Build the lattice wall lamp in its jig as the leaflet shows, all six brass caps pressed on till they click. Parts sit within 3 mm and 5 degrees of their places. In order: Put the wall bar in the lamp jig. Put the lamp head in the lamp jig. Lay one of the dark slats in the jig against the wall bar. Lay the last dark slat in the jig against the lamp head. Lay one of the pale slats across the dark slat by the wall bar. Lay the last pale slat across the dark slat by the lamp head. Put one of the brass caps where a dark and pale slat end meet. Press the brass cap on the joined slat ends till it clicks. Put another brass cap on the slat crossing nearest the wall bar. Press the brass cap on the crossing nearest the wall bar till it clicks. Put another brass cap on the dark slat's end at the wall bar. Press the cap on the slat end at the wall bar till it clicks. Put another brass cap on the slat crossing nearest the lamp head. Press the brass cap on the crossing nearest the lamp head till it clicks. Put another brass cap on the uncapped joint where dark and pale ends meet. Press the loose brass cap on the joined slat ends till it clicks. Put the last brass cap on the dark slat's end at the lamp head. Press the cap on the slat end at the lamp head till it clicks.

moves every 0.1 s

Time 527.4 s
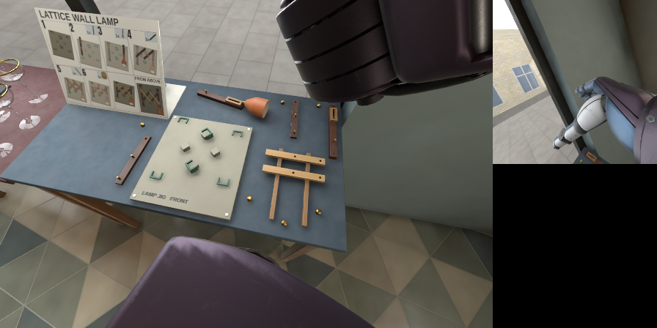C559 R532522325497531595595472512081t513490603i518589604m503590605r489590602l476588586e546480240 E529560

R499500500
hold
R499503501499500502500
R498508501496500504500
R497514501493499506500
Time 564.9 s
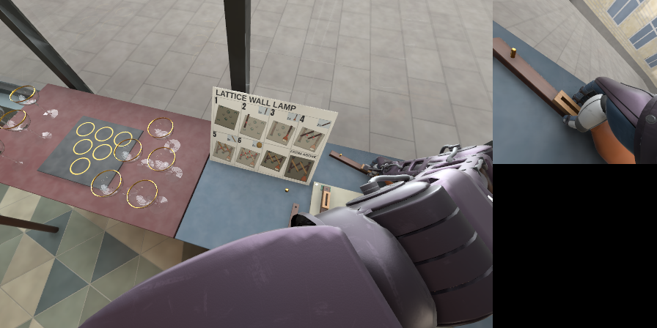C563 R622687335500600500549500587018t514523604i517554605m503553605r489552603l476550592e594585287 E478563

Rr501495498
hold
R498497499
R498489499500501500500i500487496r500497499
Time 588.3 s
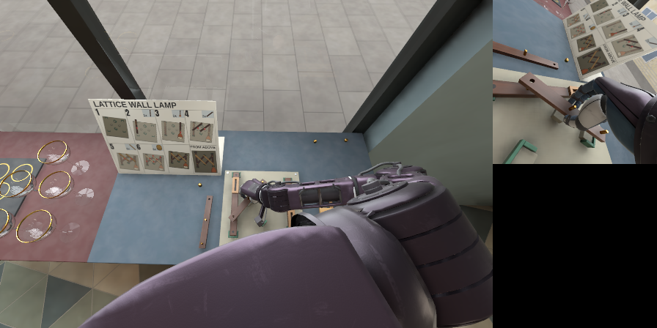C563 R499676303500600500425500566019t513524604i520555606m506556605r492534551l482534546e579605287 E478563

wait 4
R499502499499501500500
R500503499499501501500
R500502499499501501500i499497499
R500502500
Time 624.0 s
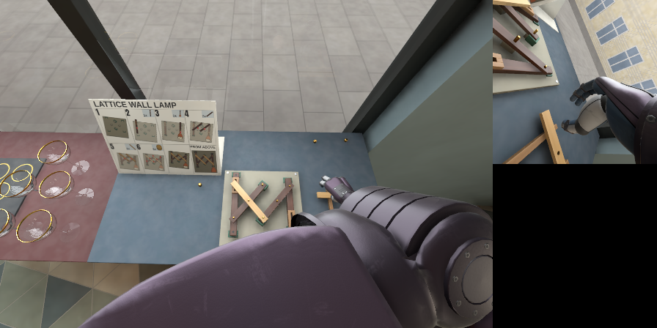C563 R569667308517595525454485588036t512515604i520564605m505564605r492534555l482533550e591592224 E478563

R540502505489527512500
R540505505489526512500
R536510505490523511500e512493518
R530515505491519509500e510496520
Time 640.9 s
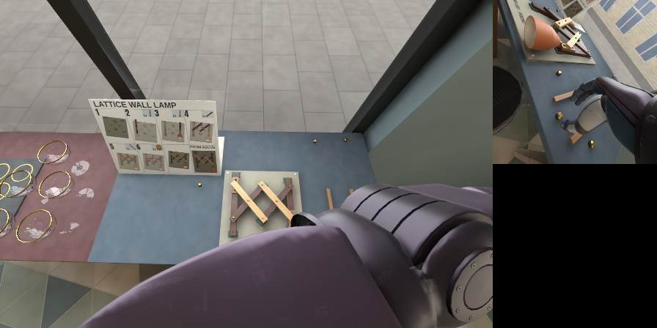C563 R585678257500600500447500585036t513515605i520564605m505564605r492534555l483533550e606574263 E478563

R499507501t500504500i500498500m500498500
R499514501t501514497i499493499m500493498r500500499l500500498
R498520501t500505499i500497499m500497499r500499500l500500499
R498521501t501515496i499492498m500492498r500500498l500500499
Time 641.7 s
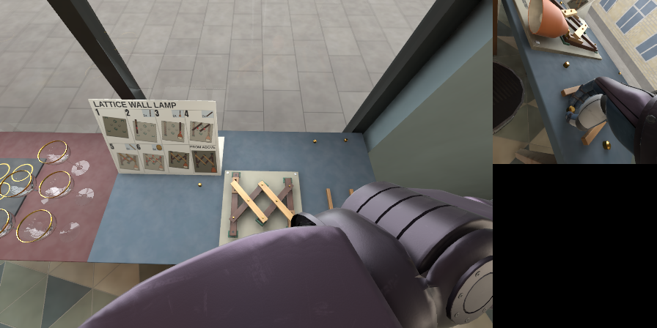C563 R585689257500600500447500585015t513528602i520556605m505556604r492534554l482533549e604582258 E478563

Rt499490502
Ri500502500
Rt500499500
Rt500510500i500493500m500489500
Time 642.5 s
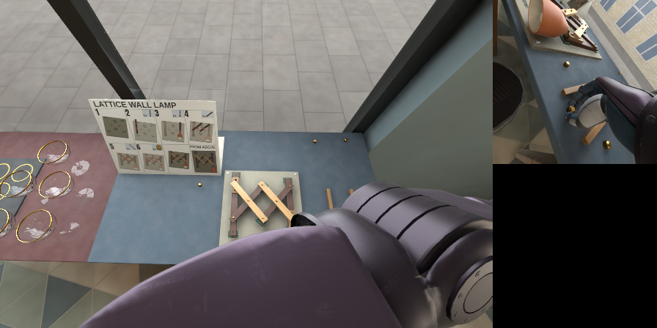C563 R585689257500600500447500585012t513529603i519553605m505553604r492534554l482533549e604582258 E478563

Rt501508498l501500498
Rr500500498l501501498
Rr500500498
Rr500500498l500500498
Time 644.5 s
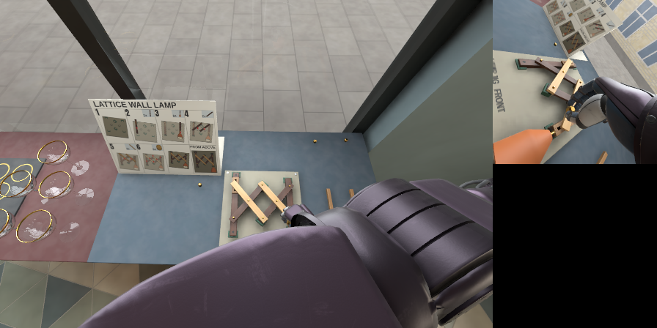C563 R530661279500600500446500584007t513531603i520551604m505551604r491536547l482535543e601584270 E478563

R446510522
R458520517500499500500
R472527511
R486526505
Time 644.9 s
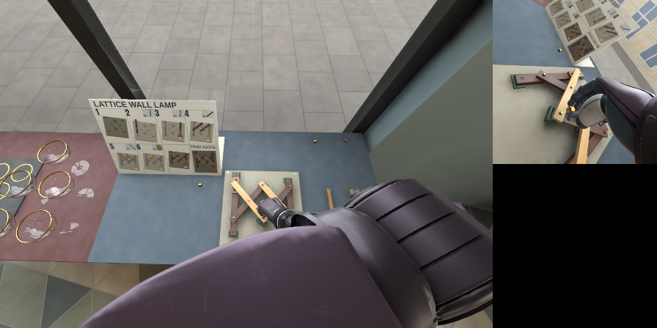C563 R512670286500600500445501583007t513531603i520551604m505551604r491536547l482535543e590603267 E478563

R495519502
R498510501
R499503500
hold
hold
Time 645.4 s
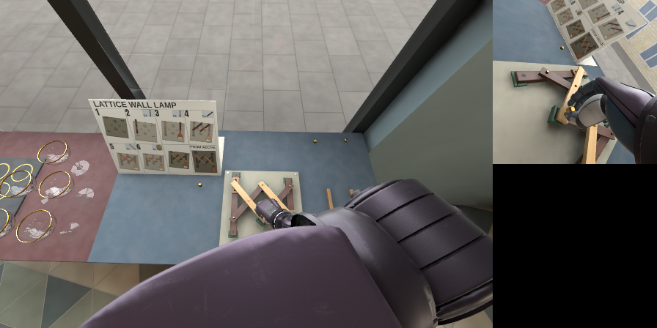C563 R511674287500600500444500583007t513531603i520551604m505551604r491536547l482535543e588605267 E478563

hold
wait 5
R500502499
R501503499
hold
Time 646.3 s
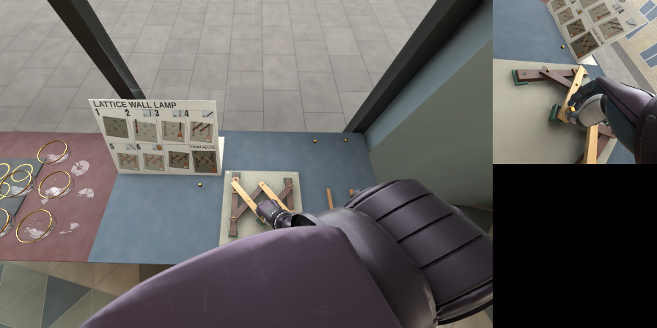C563 R512675287500600500445500583007t513531603i520551604m505551604r491536547l482535543e588605266 E478563

hold
R499500500500499500500
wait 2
R498500500
R498501500
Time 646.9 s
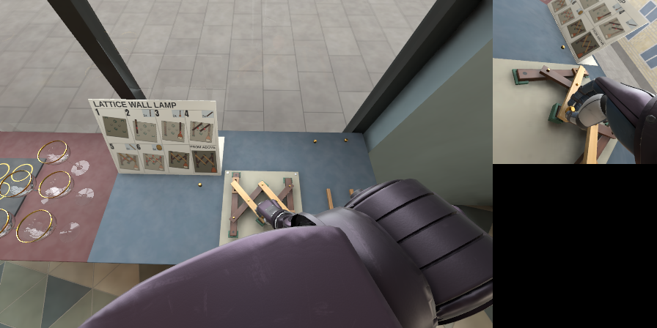C563 R512675286500600500444500583007t513531603i520551604m505551604r491536547l482535543e588605266 E478563

R498502500
R499502500
R499502500
R499503500
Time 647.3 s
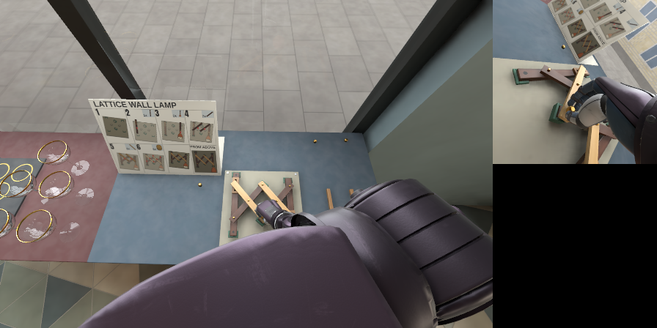C563 R512675286500600500444500583007t513531603i520551604m505551604r491536547l482535543e588605266 E478563

R499503500t500508497i499495499m500495498r500501500
R499502500
hold
hold
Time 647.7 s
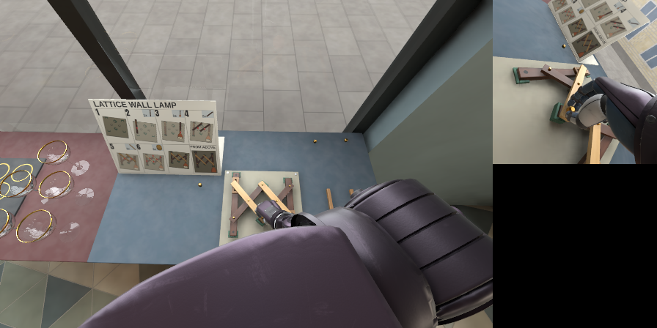C563 R512676286500600500444500583007t513531603i520551605m505550604r492536547l482535543e588606266 E478563

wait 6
R499501500
hold
R499501500
hold
hold
R499501501t500504499i499498500m500498500
R498501501t500500501i500499500m500499500
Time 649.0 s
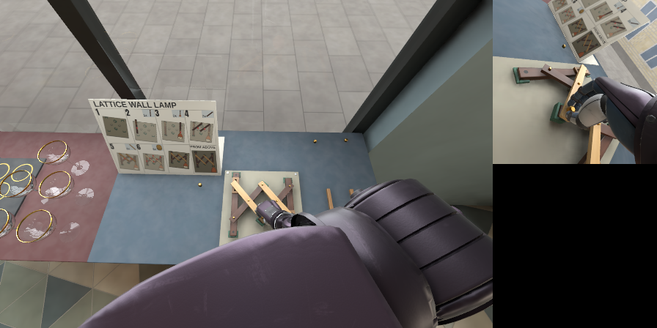C563 R512677287500600500444500583007t513531603i520551605m505550604r492536547l482535543e587606266 E478563

R498500501t500498500i500502500m500502500
R499498501t500497500i500504500m500504500
R499494501i500504500m500504500
R498490501m500502500
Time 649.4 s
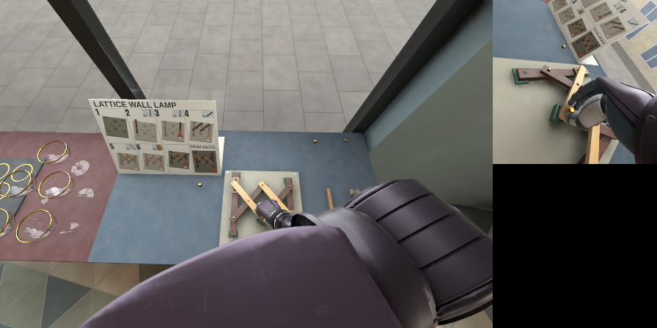C563 R512675287500600500444500583014t513528604i520554605m505554604r492536547l482535543e588606266 E478563

R496491504t500497500m500502500r500498502l500499502
R494495508t500496500i500501500r500499503
R493499510t500496501i500501500m500502501r500498505l501498505
R493501508i500501500r500500504l500500503e496503507
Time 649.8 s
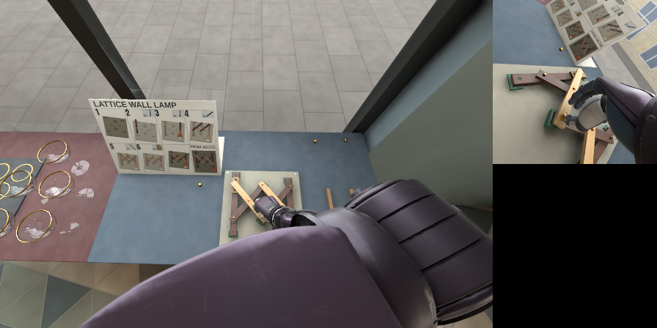C563 R510673289500600500444500583019t513524604i520555605m505556605r492535550l482534546e587606268 E478563

R495502505i500501500r500500502l500500503e497502505
R498503502t500499500r500500502e499501502
R499502500
Rr500500502
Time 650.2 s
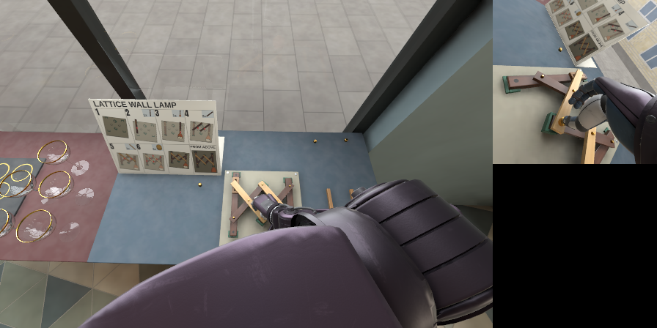C563 R509673291500600500444500583022t513522604i520556605m505557605r492534553l482534548e586606269 E478563

Rl501500501
Rr500500501
hold
Rl500499501
hold
R499504500
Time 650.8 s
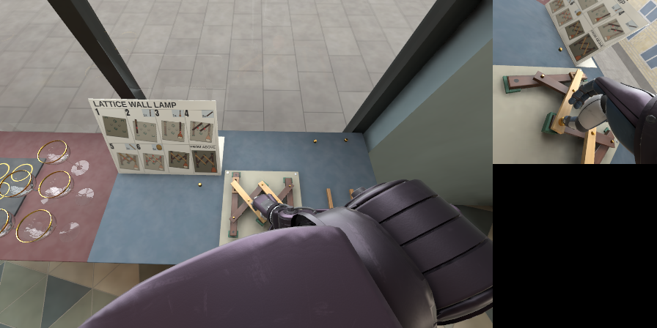C563 R509673291500600500444500583022t513522604i520556605m505557605r492534555l482533550e586606269 E478563

R499508500
R500509500
Rt501500501
hold
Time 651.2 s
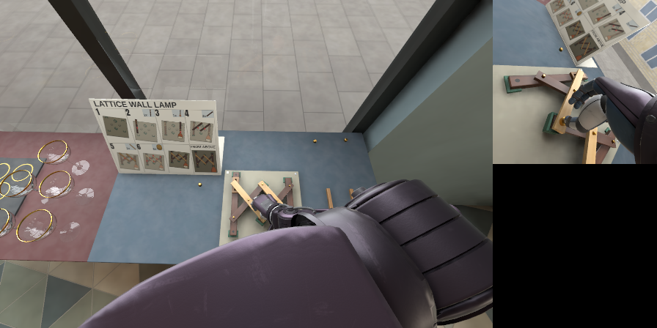C563 R509674291500600499444500583021t511523604i520556605m505557605r492534555l482533550e586607270 E478563

hold
R500503501t502499501
R501499500
R502498497t502498501
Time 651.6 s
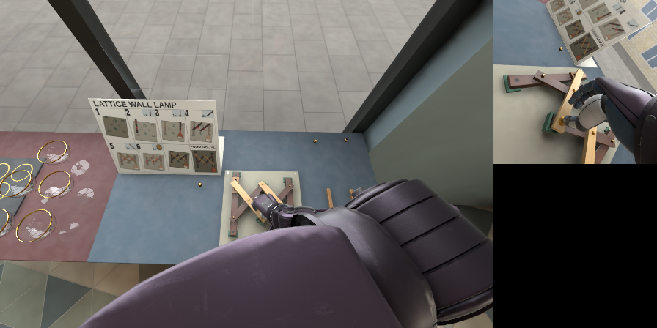C563 R509674291500600499444501583021t513523604i520556605m505557605r492534555l482533550e586606270 E478563

R504498492
R505500490t499500500
R504503491
R502507495
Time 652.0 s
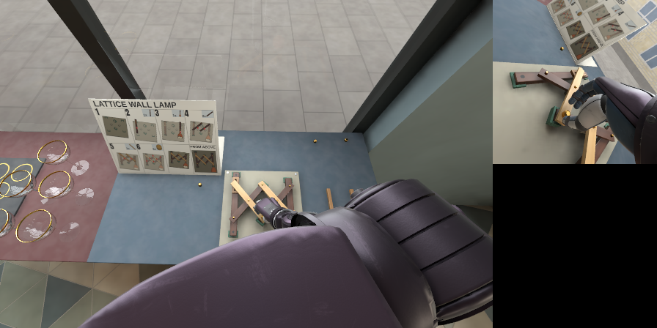C563 R511674287500600500444500583022t513522605i520556605m505557605r492534555l482533550e588605267 E478563

R501509498r500500501
R499507500
R499504501
R499502501
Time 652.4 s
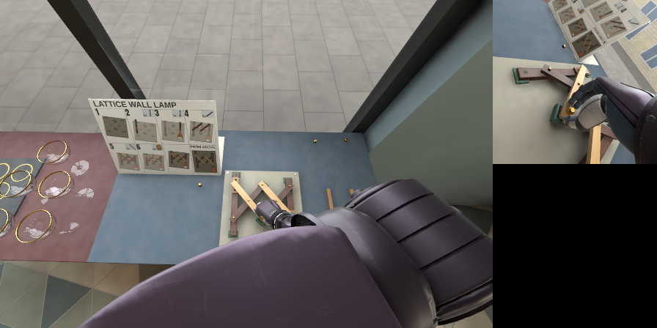C563 R512676287500600500444500583022t513522605i520556605m505557605r492534556l482533550e587606266 E478563

hold
hold
Rt500506500i500496500m500495500
hold
Rt500506500i500496500m500495500
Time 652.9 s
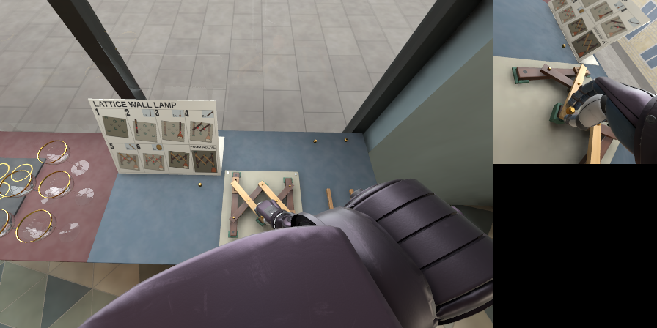C563 R512677287500600500444500583015t513526605i520554605m505553605r492534556l482533550e587606266 E478563

Rt500505500i500496500m500495500
Ri500496500
Rt500504498i500500499m500499499
Rt501509497i499499499m500498498r500500498l500500498
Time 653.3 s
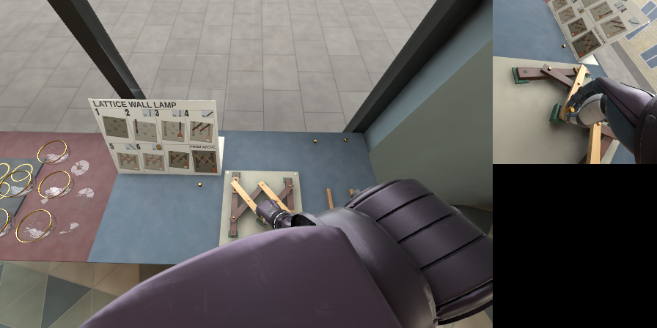C563 R512677287500600500444500583009t513528605i520550605m505550605r492534556l482533550e587606266 E478563

Rt501511496i499498499m500497498l501500498
Ri499496499m500495498r500500497
Rt501510497l501500498
Ri500495499r500500498
Rt501510497m500495498r500500498l500500498
Rr500500498l500500498
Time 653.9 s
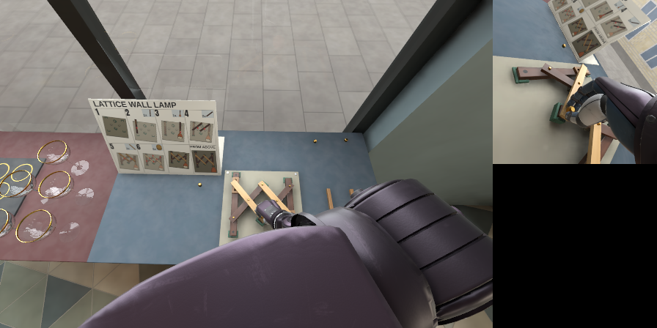C563 R512677287500600500444500583007t513530604i520550605m505550605r492534551l482533546e587606266 E478563

Rt501511496r500500498
R499499500r500500498l500501498
R499497500r500500498
hold
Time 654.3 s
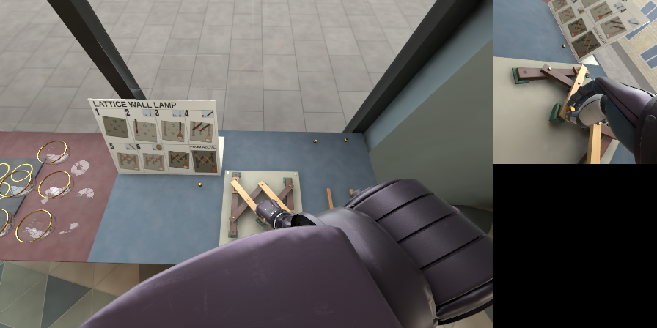C563 R512676287500600500444500583007t513531604i520550605m505550605r492534549l482534544e587606266 E478563

hold
Rt501510497r500501499l500501499
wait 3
Rr499501499
hold
hold
R498501500t501505498i499498499m500497499
R498503500t500501500i500499500m500499500r501500500
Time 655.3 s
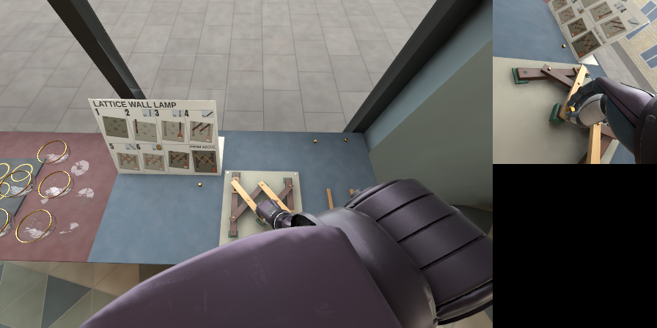C563 R512676287500600500444500583008t513530604i520550605m506550605r491536547l482535543e587606266 E478563

Rt500498500i500502500m500502500
Rt500496500i500504500m500504500
Rt500490500i500511500m500510500r500500501l500500501
Rt500490500m500509500l500499503
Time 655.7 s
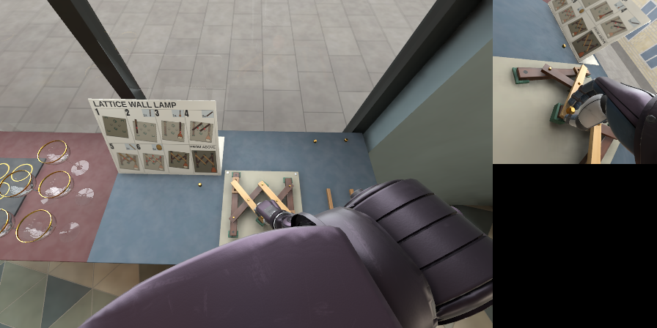C563 R511677287500600500444500583021t513523605i520557605m506556605r492536548l482535544e587606266 E478563

Rt500494500i500507500r500498505
Ri500504500r500499503l500499504
Ri500502500l500499503
R500495500501500500500i500499500r499500502l501499503
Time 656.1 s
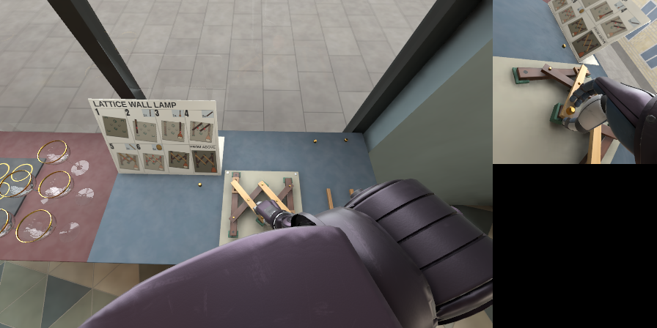C563 R511677287500600500444500583030t512519604i520562605m506560605r492534551l482533548e587606266 E478563

R500485500502500501500
R508474496507500503500i500498500m500499500e515482499
R522465490513499505500r500500502l500500501
R536467484518497503500i500499500
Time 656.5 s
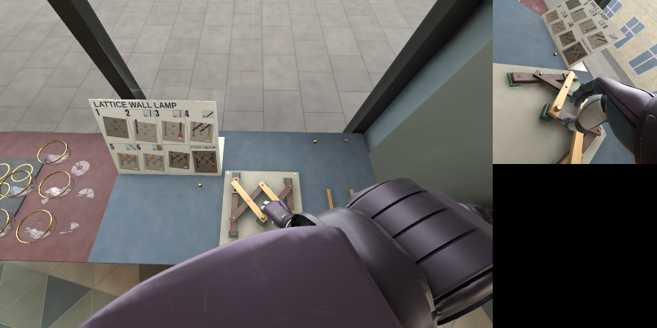C563 R516667285496599510444490582028t512519605i520560605m506560605r491534554l482533550e594599264 E478563

R548480479519497497500r500500502
R554491476514497490500
R555498477503498484500
R555505480492498485500
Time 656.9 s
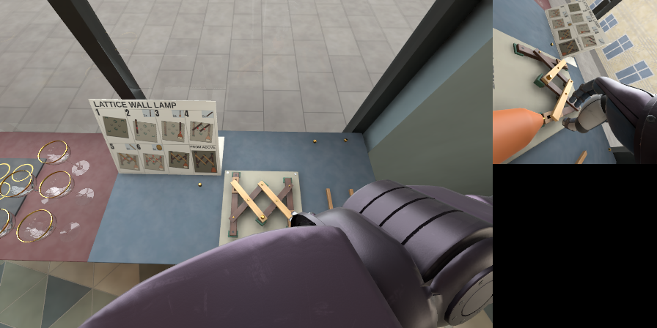C563 R541662276509596525438485577028t512519605i520560605m506559605r491534555l482533550e603584262 E478563

R555515483484498492500
R546526487482498501500
R530534492485498507500
R517533495490498508500
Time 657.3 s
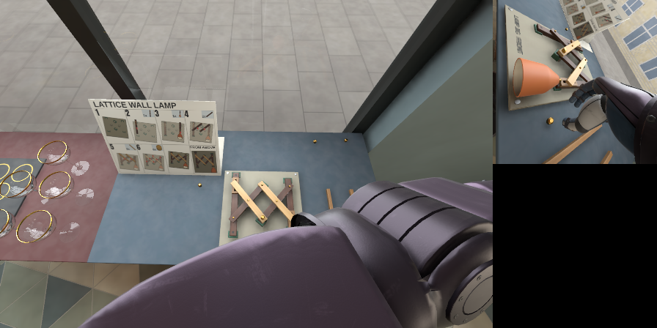C563 R557673270505600504435500576028t512519605i520560605m506559605r491534555l482533550e605574269 E478563

R507526497494499507500
R502515499497499504500
hold
hold
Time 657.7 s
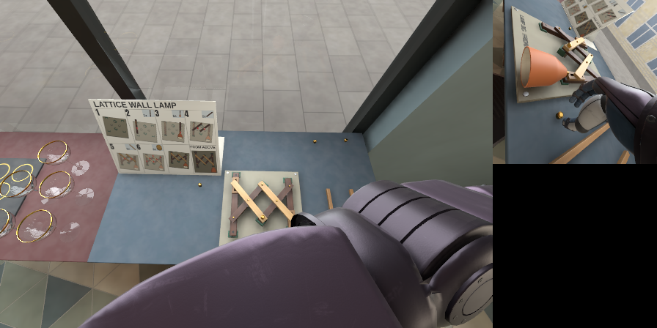C563 R559679270500600500434500575028t512519605i520560605m506559605r491534555l482533550e604577267 E478563

hold
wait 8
R498499501
hold
hold
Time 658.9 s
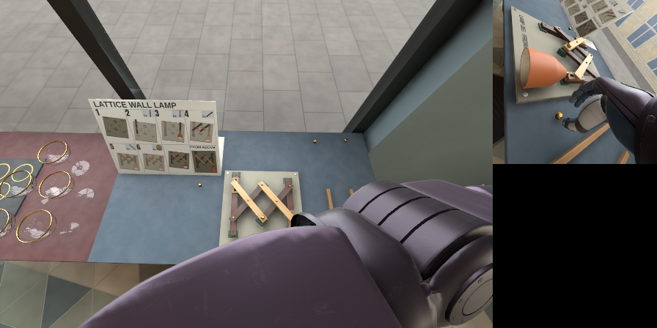C563 R558679270500600500434500575028t512519605i520560605m506559605r491534555l482533550e605577268 E478563

hold
R498507501
R498514501
R498519500
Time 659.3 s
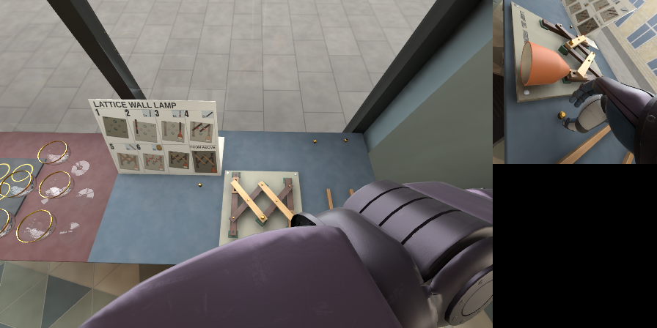C563 R558682270500600500434500575028t512519605i520560605m506559605r491534555l482533550e604579266 E478563

R499520500500501500500
R498517500
R498511501
R499505500
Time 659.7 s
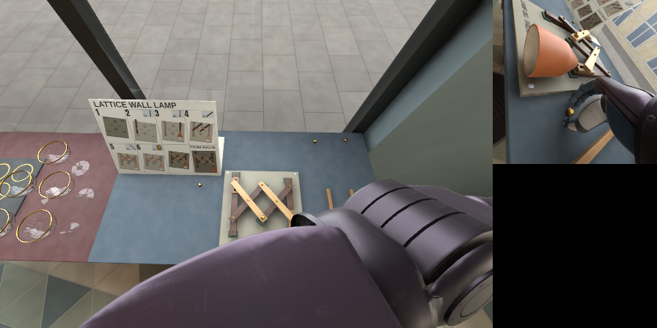C563 R558689270500600500435500576028t512519605i520560605m506559605r491534555l482533550e602585263 E478563

hold
R499500500
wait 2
Rt500511500i500489500m500489500
hold
Rt500504499i500498500m500499500
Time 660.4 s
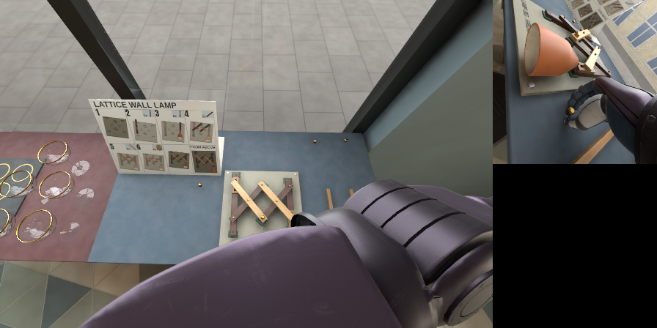C563 R558689270500600500435500576014t512525605i520552605m506552605r491534555l482533550e602585262 E478563

Rt501508498i499498499m500498499r500500499l500500499
Rt501512497i499496499m499495498r500500497l501500498
Rt501513497i499493499m499493498
Rt501510497r500500498l501500498
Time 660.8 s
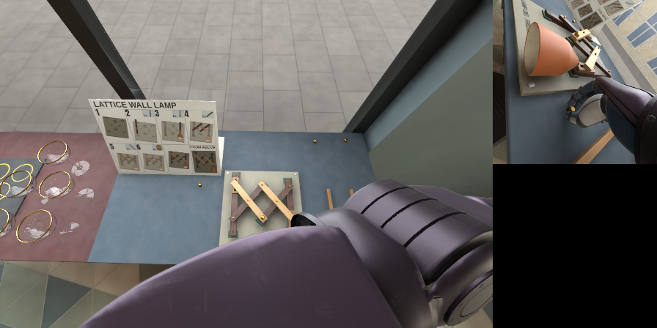C563 R558689270500600500435500576007t513531604i520551605m505551605r491534553l482533549e602585262 E478563

Ri499494498m500494498r500500498l501500498
Rr500500498
Rr500500498l500500498
Rr500500498l500500498
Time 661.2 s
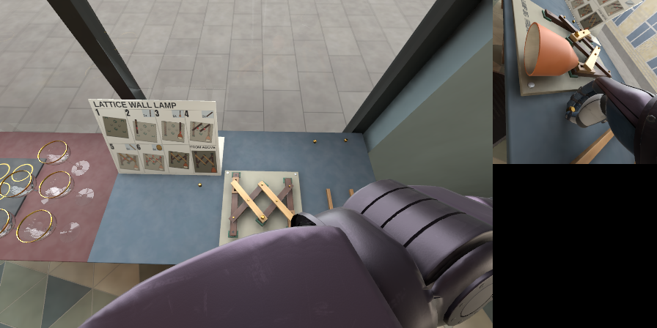C563 R558689270500600500435500576007t513531604i520550605m505550605r492534551l483533547e602585262 E478563

hold
Rt500510496m500495498r500501498l500501498
R499498501
R498489501
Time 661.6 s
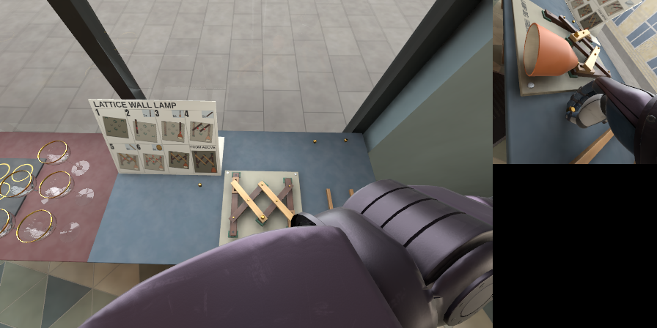C563 R558688270500600500435500576007t513531604i520550605m505550605r492535548l482534544e602585262 E478563

R497478501
R491463504t501510497r500501499l500501499
R482453510
R467459518500501500500
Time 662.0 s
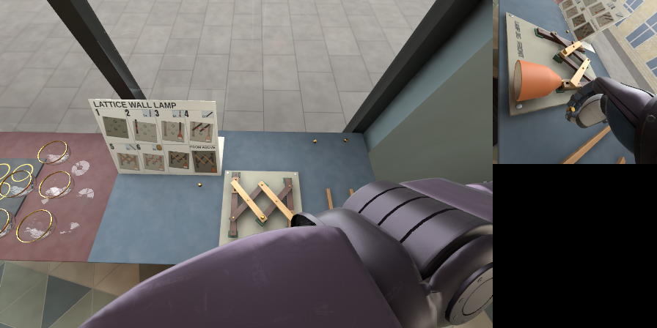C563 R555675272500600500435500576007t513530604i520550605m505550605r492535548l482534543e605575269 E478563

R454473525
R445486530500501500500e492520507
R443494531
R442498532
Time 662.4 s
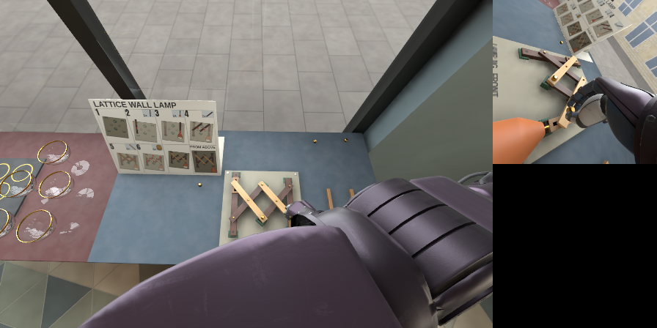C563 R531667285500600500436500577007t513530604i520550605m505550605r492535548l482535543e602582273 E478563

R442500532500501500500
R443501531
R444502530
R450506527500500501500
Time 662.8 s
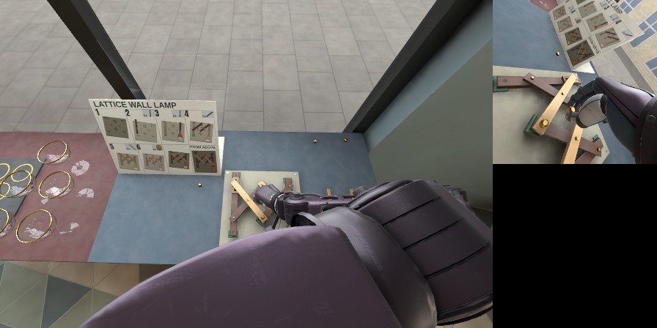C563 R508668298500600500437500577007t513530604i520550605m505550605r492535548l482535543e589601275 E478563

R459511522e466529513
R474514514
R488514506
R496509501500501500500
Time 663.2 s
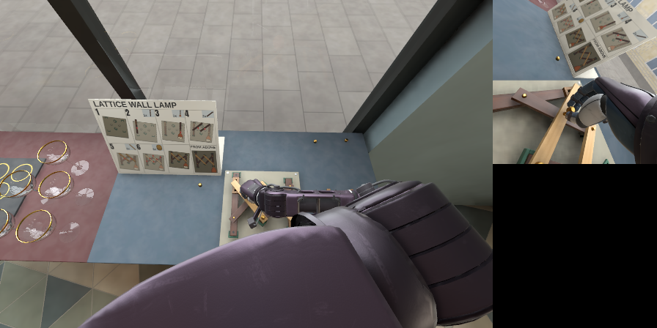C563 R499673302500600500437500578007t513530604i520550605m505550605r492535548l482535543e579610278 E478563

hold
hold
R500500500
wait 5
R499500499
hold
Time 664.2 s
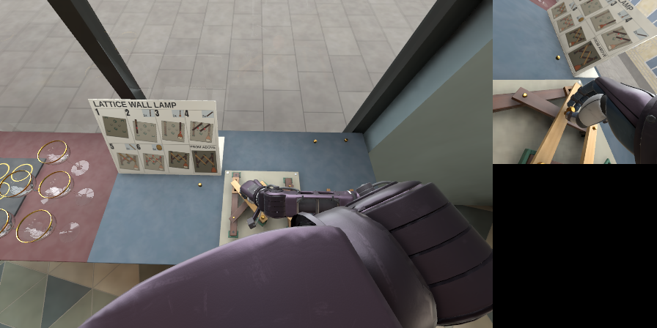C563 R499674302500600500437500578007t513530604i520550605m505550605r492535548l482535543e578610278 E478563

hold
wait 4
R500502499
R501503499
R500503499
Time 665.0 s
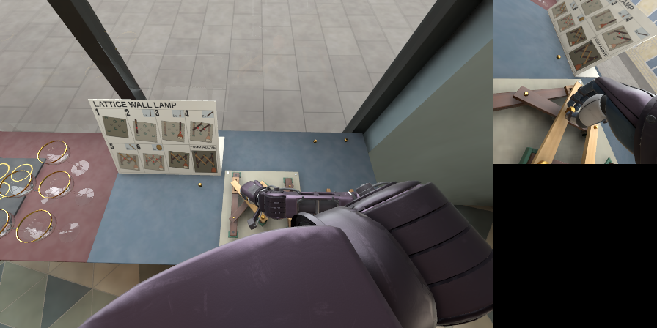C563 R499675302500600500437500578007t513530604i520550605m505550605r492535548l482535543e579610278 E478563

hold
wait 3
R500501500
R500502500
R499502500
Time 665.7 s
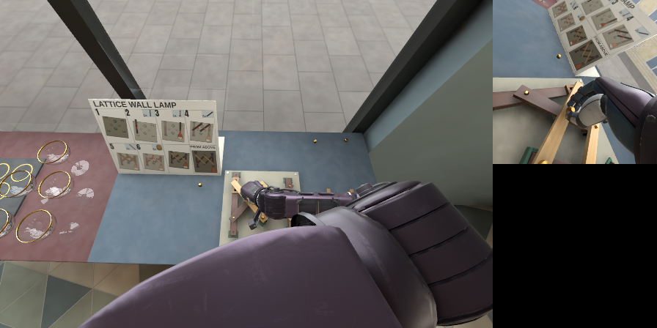C563 R499675302500600500437500578007t513530604i520550605m505550605r492535548l482535543e578611277 E478563

R499502500
R499503500
R499503500
R499502500
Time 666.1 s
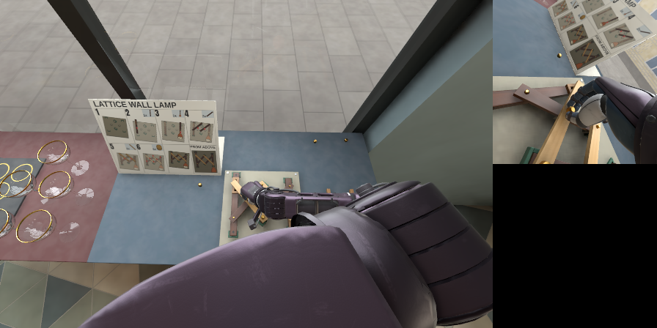C563 R499676302500600500437500578007t513530604i520550605m505550605r492535548l482535543e578611277 E478563

hold
hold
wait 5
Rt500505498i500498499m500497499
R499500501t500501500i500499500m500499500
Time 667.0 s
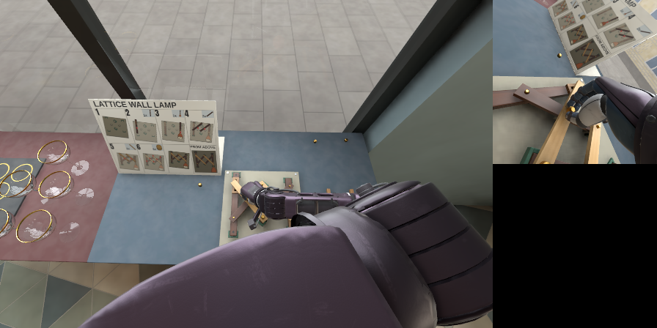C563 R499676302500600500437500578007t512530604i520550605m505550605r492535548l482535543e578611277 E478563

Rt500498500i500502500m500502500
R499498501t500496500i500504500m500505500
R499493500t500494500i500506500m500506500r500500501l500500501
R498490501t500494500i500505500r500500503l501498502
